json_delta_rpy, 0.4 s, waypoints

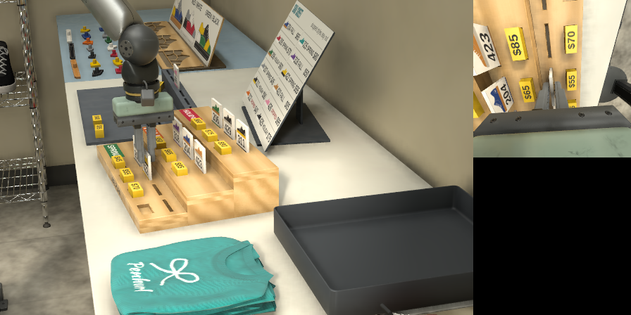R 549 -324 68, 0 0 -100, -99 -10 0, 10. Base. Camera 403 -1795 612, 20 91 -35, 97 -23 -2

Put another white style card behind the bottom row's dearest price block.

{"arm": {"position": {"x": 2.2, "y": 12.5, "z": 35.5}, "grip": 0.14}}
